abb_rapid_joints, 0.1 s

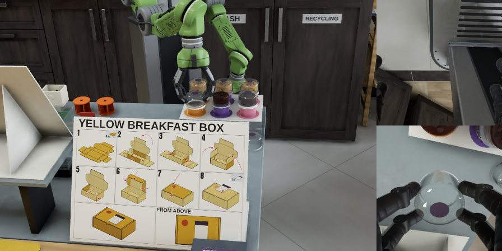R joints 8 -23 77 62 123 139 57, 490 -273 946, 12 -8 -99, 51 86 -1, 42, tips 19 -29 146, 18 30 146, -18 29 146, -18 -28 146. L joints -8 -35 -8 102 157 87 -108, 77 189 598, -25 0 -97, 0 -100 0, 126, tips 18 74 147, 18 -74 147, -18 -74 147, -18 74 147. Torso joints 730. Base. Camera 1596 -1004 1604, -73 47 -50, 56 83 -5
T_ROB_R: MoveAbsJ [8.2,-22.8,77.4,61.7,123.0,139.0,57.5], vmax, fine, tool0;
T_ROB_R: g_MoveTo 42.3;
T_ROB_R: Set_thumb [18.9,-28.6,146.1];
T_ROB_R: Set_index [18.4,29.6,146.0];
T_ROB_R: Set_middle [-18.4,28.6,145.9];
T_ROB_R: Set_ring [-18.4,-28.1,145.8];
T_ROB_L: MoveAbsJ [-8.1,-34.7,-7.9,101.6,156.6,87.3,-108.1], vmax, fine, tool0;
T_ROB_L: g_MoveTo 126.1;
T_ROB_L: Set_thumb [18.4,74.0,146.6];
T_ROB_L: Set_index [18.4,-74.1,146.5];
T_ROB_L: Set_middle [-18.4,-74.1,146.5];
T_ROB_L: Set_ring [-18.4,74.1,146.5];
Set_torso [730.1];
Set_base [0.0,0.0,0.0];

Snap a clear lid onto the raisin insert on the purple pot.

T_ROB_R: MoveAbsJ [0.2,-24.9,80.2,61.5,118.9,142.8,68.3], vmax, fine, tool0;
T_ROB_R: g_MoveTo 27.6;
T_ROB_R: Set_thumb [18.4,-12.0,141.3];
T_ROB_R: Set_index [18.4,5.5,138.4];
T_ROB_R: Set_middle [-18.4,5.8,138.4];
T_ROB_R: Set_ring [-18.4,-5.6,138.3];
T_ROB_L: MoveAbsJ [-8.1,-34.7,-8.0,101.9,156.6,87.5,-108.1], vmax, fine, tool0;
Set_torso [729.3];
